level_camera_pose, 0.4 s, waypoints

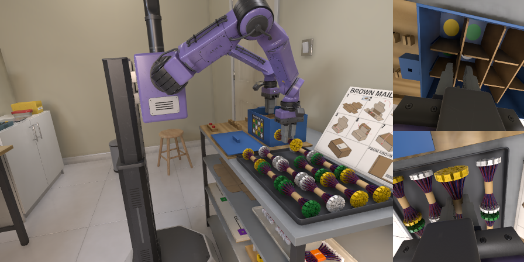R 340 315 860, 0 100 5, 98 -1 20, 17. L 368 270 1186, 0 100 0, 20 0 -98, 22. Base. Camera 407, -2 29 96, 100 7 0
R585579465500600505598499520017 L592567547500600500520500402022 B500500500

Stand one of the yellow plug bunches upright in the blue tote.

R583561468492593536598500521008 L587550534500599484537485408064
